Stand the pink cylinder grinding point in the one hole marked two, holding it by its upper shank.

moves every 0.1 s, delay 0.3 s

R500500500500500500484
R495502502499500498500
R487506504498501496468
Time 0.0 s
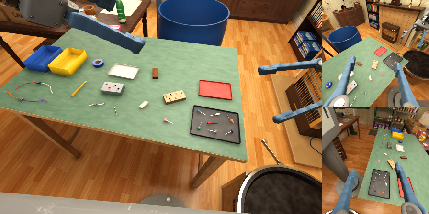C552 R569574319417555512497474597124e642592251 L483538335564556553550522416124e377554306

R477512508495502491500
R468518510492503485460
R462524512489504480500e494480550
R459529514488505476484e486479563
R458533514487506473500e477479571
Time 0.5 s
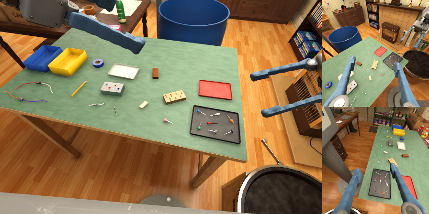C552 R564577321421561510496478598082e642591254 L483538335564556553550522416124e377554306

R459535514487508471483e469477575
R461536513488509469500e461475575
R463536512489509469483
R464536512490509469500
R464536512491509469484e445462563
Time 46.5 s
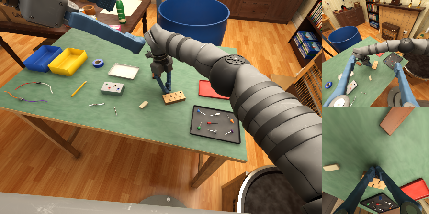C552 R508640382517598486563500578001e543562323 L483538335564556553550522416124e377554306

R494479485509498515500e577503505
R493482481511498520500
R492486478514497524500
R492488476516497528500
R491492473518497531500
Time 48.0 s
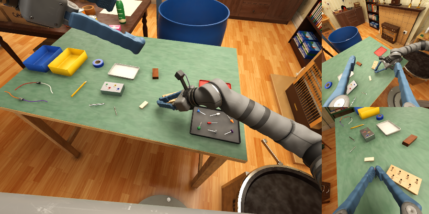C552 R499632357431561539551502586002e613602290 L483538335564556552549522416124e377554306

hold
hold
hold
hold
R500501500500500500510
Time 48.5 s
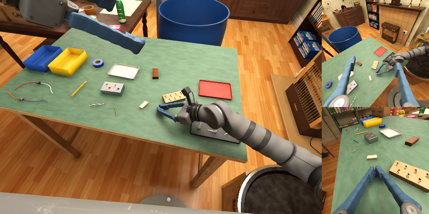C552 R499638354425548544551500586002e616611276 L483538335564556553550522416124e377554306

R500500500500500500508
hold
hold
R500500500
hold
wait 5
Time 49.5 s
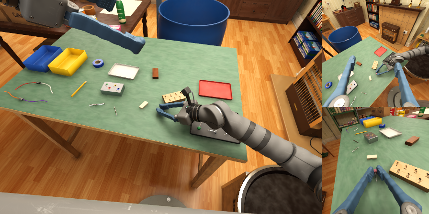C552 R499638354425549544551500586014e616611276 L483538335564556553550522416124e377554306

hold
hold
hold
hold
hold
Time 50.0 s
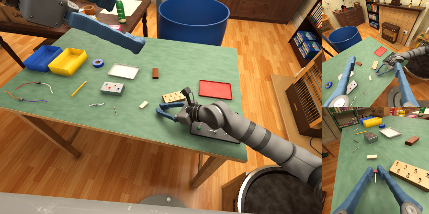C552 R499638354425549544551500586014e616611276 L483538335564556553550522416124e377554306

hold
hold
R501497500
R502494499499500499500
R502491498496500495500
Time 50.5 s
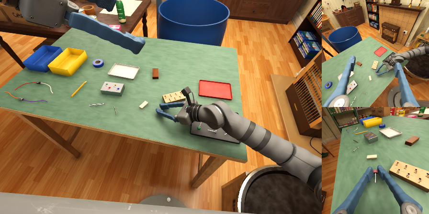C552 R499638354425549544551500586014e616611276 L483538335564556553550522416124e377554306

R503491497491500489500
R503491497484500481500
R504493497478500474500
R504495497475501469500
R505496496474502466500
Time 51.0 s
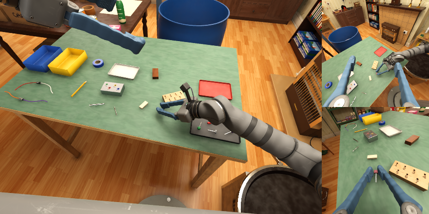C552 R500636353427554542551501586014e616609279 L483538335564556553550522416124e377554306

R505497496474502465500
R505497496475502465500
R505497496475502465500
R505496496476503464500
R505496496477503464500
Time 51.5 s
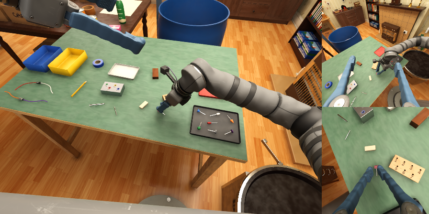C552 R501634352458589519554507584014e604589306 L483538335564556553550522416124e377554306

R504495497478503464500
R503495498480502467500
R502495499484502472500
R501496499488502479500
R500497500492501485500
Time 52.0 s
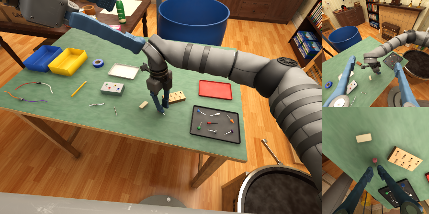C552 R503633350514597483561505579014e573565324 L483538335564556553550522416124e377553306

R500498500496501491500
hold
hold
hold
hold
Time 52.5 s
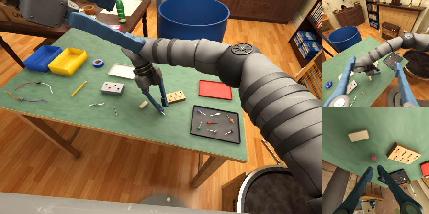C552 R504631350538587468564500577014e547556324 L483538335564556553550522416124e377554306

R499507500500499500500
R499514500
R499520500
R499521501500499500500
R500518501
R500514500
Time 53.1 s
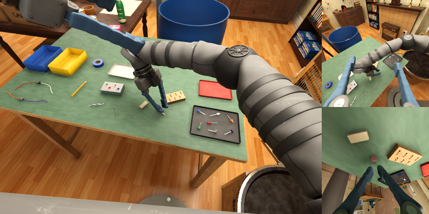C552 R503634350539587468563500577014e545557324 L483538335564556553550522416124e377554306

R500510500
R500506500
R500504500
hold
hold
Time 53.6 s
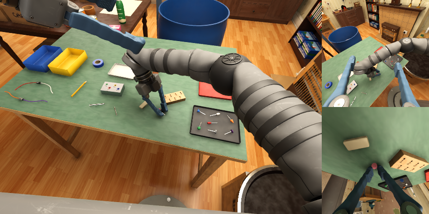C552 R503640350539587469563500578014e543561323 L483538335564556553550522416124e377554306

R500502500
hold
hold
R500501500
R500500500
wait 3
R501499499
hold
hold
R500500500
hold
hold
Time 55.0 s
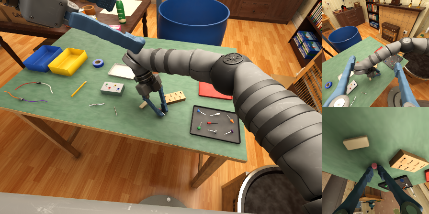C552 R504640349539587469563500578014e544561323 L483538335564556553550522416124e377554306

R500502500500500500486
R500504500
R500504500
hold
hold
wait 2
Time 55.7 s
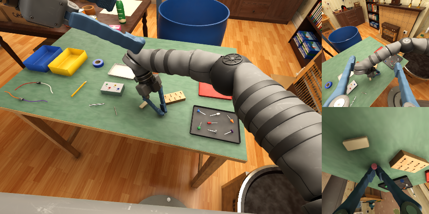C552 R503641350539587469563500578001e544562323 L483538335564556553550522416124e377554306

R500498500
R501493501
R501484503501499504500e515493504
R502476507503498508500
R504473513507497516500
R506473518510496522500
R507478521512496527500
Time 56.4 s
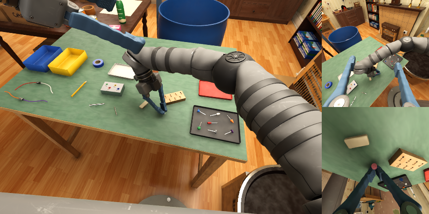C552 R504638350537588470562501578001e545560324 L483538335564556553550522416124e377554306

R507482523514495529500
R507488523515495530500
R507491524516494529500e569532481
R508495524517494529500
R508498524518494528500
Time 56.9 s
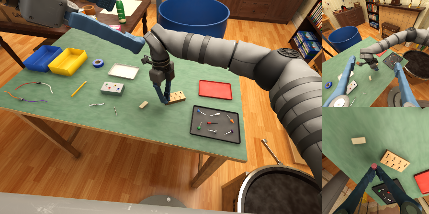C552 R506628358506599486555508583001e571559325 L483538335564556553550522416124e377554306

R508501524519495528500
R508504523520495527500
R507508521518496525500
R507512518516497521500
R505515513511498514500
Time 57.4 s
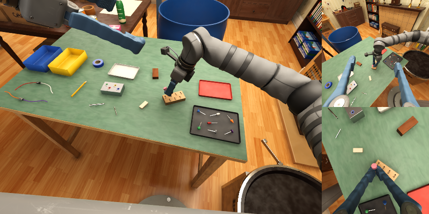C552 R509627368465593510544507590001e597574316 L483538335564556553549522416124e377554306

R503516508507499508500
R501512503
R500508501
R500504501501500500500
hold
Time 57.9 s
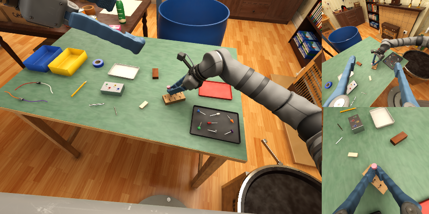C552 R511632374444579523539501592001e608589303 L483538335564556553550522416124e377554306

R500501500
hold
hold
L498505505496498498486
L495510511491496497472
L493518518484492494500
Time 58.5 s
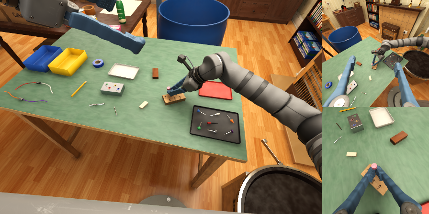C552 R511634375443579524539500592001e608591302 L483538335564556553550522416124e377554306

L493524522478489493460
R501500499 L495530524473485491472
L497533525470483491484
R501501499 L499536524469481491500
R501501500 L500537524468480492486
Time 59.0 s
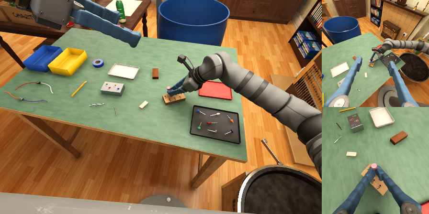C552 R511634374444579524539500592001e609591302 L481544341563561547558502419083e377558305

R501501500 L502538523469479494500
L502538522469478495486
R501501499 L504538521469477496500
L504538521469476496486e519516511
L505539521470476498500e521515512
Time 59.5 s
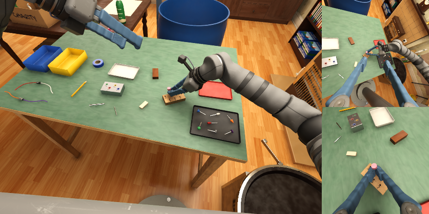C552 R511634374444579524539500592001e609591301 L481559352561572533575461447050e381565307

L506539520471475499486
L506540520471475500500
L507540519471474501486
R500501500 L508541519472474502500
L509542519473473504500
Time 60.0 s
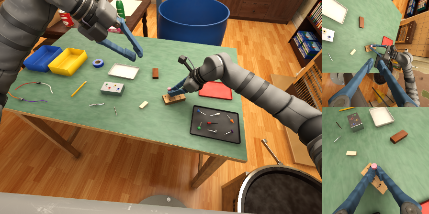C552 R512634374444579524539500592001e609591301 L483576361555581518583444498013e388571312

L510543519474473505500
L511544518474473506500
L512545518475473506500
R500501500 L513547517476473507500
L516549517477473509500e538513511
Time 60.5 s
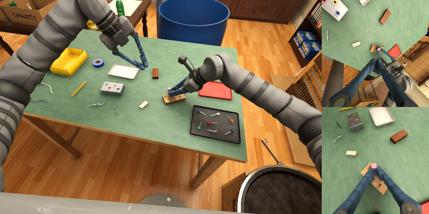C552 R512634374444579524539500592001e609591301 L486594369548588503575458551000e399575318

L518552516478474509500
L521552514482478508500
L522550510487483507500
L523544506
L522536502
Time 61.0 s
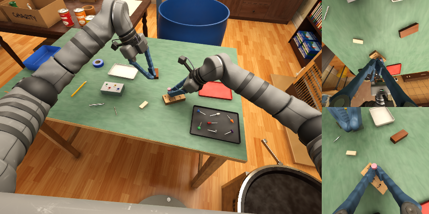C552 R512635374444579524539500592001e609591301 L493614376540591487550490586000e414580323

L518527500500498501500
L514519498
L509510498
hold
hold
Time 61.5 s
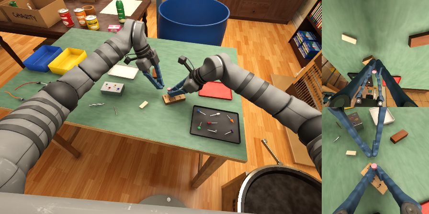C552 R512635374444579524539500592001e609591301 L501631378537591483540500592000e426586324

hold
hold
R500501500 L502500500
R500502500 L505501499
L507501498
L506501498
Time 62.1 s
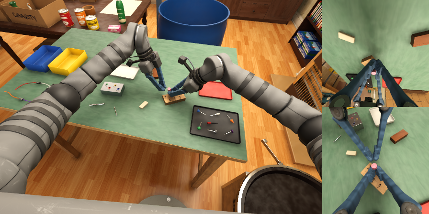C552 R512635374443579524539500592001e609591301 L503632378537591484539500592000e428587324

R500501500 L504501498
L503501499
L502501499
hold
hold
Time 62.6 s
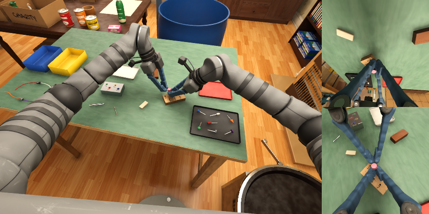C552 R512635374444579524539500592001e609592301 L505633377537591484539500592000e429588324

hold
hold
L501500500
R500499500
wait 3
R500500500500500500510
R500500500500500500506
